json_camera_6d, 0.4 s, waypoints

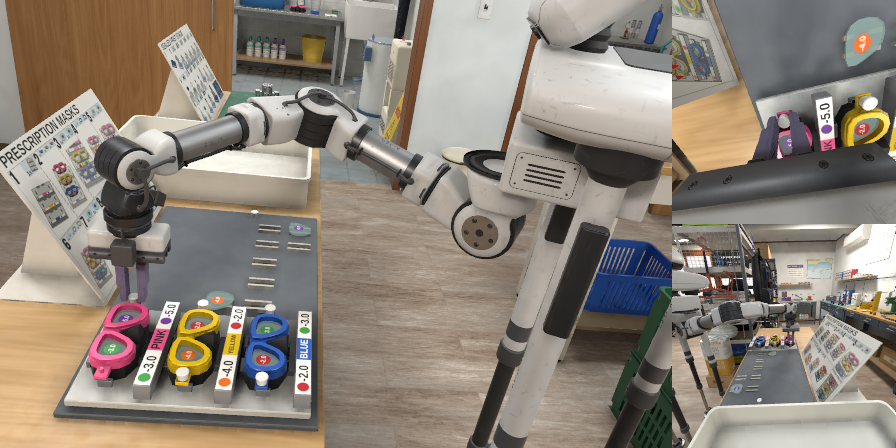R -326 110 890, -12 88 46, 99 9 8, 17. Base. Camera 619, 11 -88 -46
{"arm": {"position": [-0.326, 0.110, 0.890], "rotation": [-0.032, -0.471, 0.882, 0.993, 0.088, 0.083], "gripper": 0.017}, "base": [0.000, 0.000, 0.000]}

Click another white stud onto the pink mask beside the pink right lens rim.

{"arm": {"position": [-0.326, 0.114, 0.893], "rotation": [-0.039, -0.469, 0.882, 0.992, 0.085, 0.089], "gripper": 0.032}, "base": [0.000, 0.000, 0.000]}
